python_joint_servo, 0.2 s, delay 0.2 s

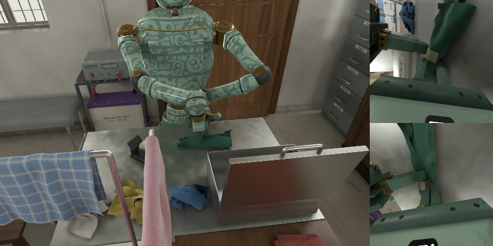R joints 79 -10 -76 51 108 -109 3, 510 91 50, -14 9 -99, 99 1 -14, 2. L joints 78 31 -120 121 28 -111 61, 482 123 32, 89 1 -47, -47 1 -89, 25. Torso joints 290. Base. Camera 1381 25 769, -81 0 -59, 3 100 -3
right.servo_j([1.371, -0.177, -1.324, 0.882, 1.877, -1.906, 0.053])
right.gripper.move(0.002)
left.servo_j([1.367, 0.534, -2.096, 2.111, 0.481, -1.939, 1.073])
left.gripper.move(0.025)
torso.move(0.290)
base.move(0.000, 0.000, 0.000)

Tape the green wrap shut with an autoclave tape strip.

right.servo_j([1.371, -0.179, -1.324, 0.876, 1.876, -1.906, 0.049])
right.gripper.move(0.000)
left.servo_j([1.367, 0.535, -2.096, 2.112, 0.480, -1.941, 1.073])
left.gripper.move(0.019)
